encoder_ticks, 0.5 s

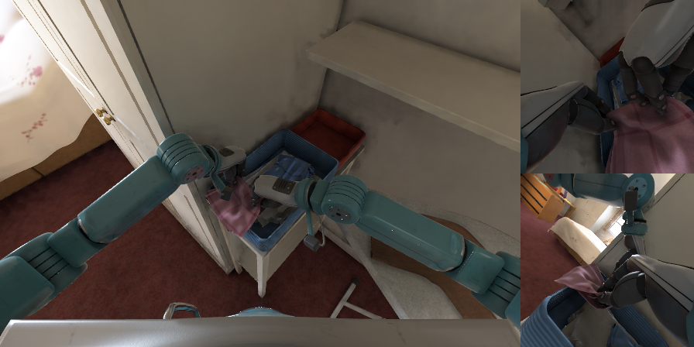R joints 29 34 -58 115 39 -37 1, 389 8 935, 19 35 -92, 45 80 40, 0, tips 13 39 125, 22 48 125, 2 49 126. L joints 33 24 -48 110 24 -73 25, 457 61 934, 3 -3 -100, -87 50 -4, 0, tips 14 -37 126, 22 -51 126, 6 -52 126. Torso joints 391. Base. Head 0 54. Camera 115 0 1438, 58 0 -81, 0 -100 0
2374,2431,1394,3352,2492,1626,2054,0,13,39,125,22,48,125,2,49,126,2427,2323,1504,3298,2322,1214,2334,0,14,-37,126,22,-51,126,6,-52,126,391,0,0,2048,2047,2667

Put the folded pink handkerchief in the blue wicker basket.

2391,2475,1397,3287,2556,1711,2015,0,19,73,108,18,27,114,5,36,118,2467,2240,1485,3164,2293,1272,2318,0,19,-74,108,18,-28,114,5,-40,119,391,0,0,2048,2047,2667
